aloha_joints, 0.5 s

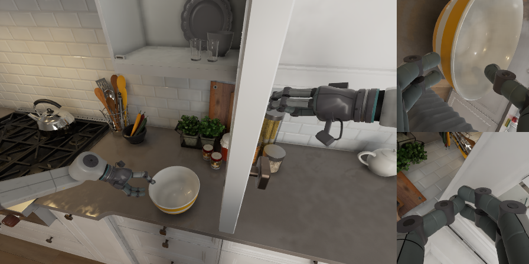R joints 46 45 -20 117 -93 62 125, 491 -81 1446, 49 81 -32, -48 56 68, 0, tips 0 -6 145, 12 3 146, -12 3 146. L joints 22 80 -51 99 -54 40 -79, 462 317 1047, 31 -63 -71, 31 -63 71, 49, tips 0 33 146, 12 -33 147, -12 -33 147. Torso joints 444. Camera 80 20 1642, 79 17 -59, 21 -98 0
[0.377, 1.403, -0.898, 1.735, -0.943, 0.692, -1.376, 0.39, 0.000, 0.033, 0.146, 0.012, -0.033, 0.147, -0.012, -0.033, 0.147, 0.810, 0.783, -0.348, 2.036, -1.627, 1.082, 2.186, 0.00, 0.000, -0.006, 0.145, 0.012, 0.003, 0.146, -0.012, 0.003, 0.146, 0.444]

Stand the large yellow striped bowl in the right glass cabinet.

[0.356, 1.271, -0.933, 1.633, -1.000, 0.654, -1.418, 0.25, 0.000, 0.024, 0.146, 0.012, -0.023, 0.147, -0.012, -0.023, 0.147, 0.810, 0.783, -0.348, 2.037, -1.627, 1.082, 2.186, 0.00, 0.000, -0.004, 0.143, 0.012, 0.002, 0.145, -0.012, 0.002, 0.145, 0.444]
